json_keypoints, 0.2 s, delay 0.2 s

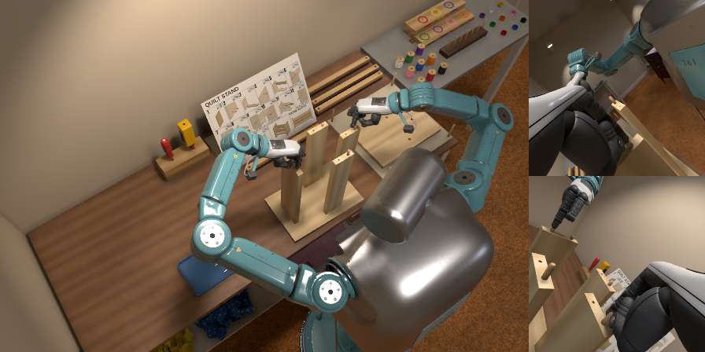R 423 -175 1195, 20 28 -94, 74 59 33, 0, tips 21 44 80, 17 51 125, 6 43 75. L 406 60 1199, -19 -29 -94, 29 90 -34, 0, tips 21 -44 81, 17 -47 124, 6 -43 74. Base. Camera -164 540 2397, 43 -27 -86, -57 -82 -2
{"right": {"points": [399.2, -208.9, 1307.7, 416.0, -181.1, 1191.7, 430.8, -169.4, 1198.4], "thumb": [20.9, 43.8, 80.3], "index": [16.6, 51.3, 125.5], "middle": [6.2, 43.4, 74.7]}, "left": {"points": [428.6, 95.2, 1311.2, 409.1, 69.2, 1195.3, 403.3, 51.2, 1202.0], "thumb": [20.8, -44.1, 80.5], "index": [17.3, -47.4, 124.2], "middle": [5.7, -43.4, 74.0]}, "base": [0.0, 0.0, 0.000]}

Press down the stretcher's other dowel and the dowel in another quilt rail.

{"right": {"points": [400.6, -209.2, 1323.2, 416.8, -181.7, 1207.1, 431.6, -170.0, 1213.6], "thumb": [20.9, 43.9, 80.0], "index": [18.6, 40.3, 121.5], "middle": [6.1, 43.6, 74.7]}, "left": {"points": [429.0, 93.8, 1292.5, 409.1, 69.5, 1176.2, 403.3, 51.4, 1182.7], "thumb": [21.5, -43.6, 79.8], "index": [16.4, -47.8, 124.2], "middle": [5.7, -43.4, 73.9]}, "base": [-0.1, 0.0, 0.000]}
